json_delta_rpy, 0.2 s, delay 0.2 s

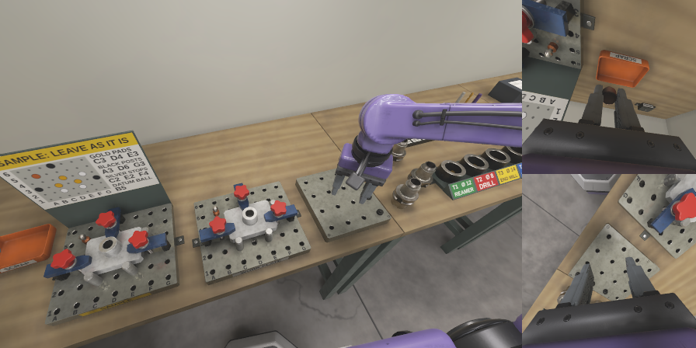R 408 -274 147, 0 0 -100, 53 85 0, 54. L 415 527 119, 52 10 -85, -21 98 -2, 23. Base. Camera 126 -13 588, 64 -11 -76, -17 -99 0

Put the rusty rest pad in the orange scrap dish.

{"left": {"position": {"x": -0.2, "y": 0.3, "z": 0.0}, "grip": 0.00}}
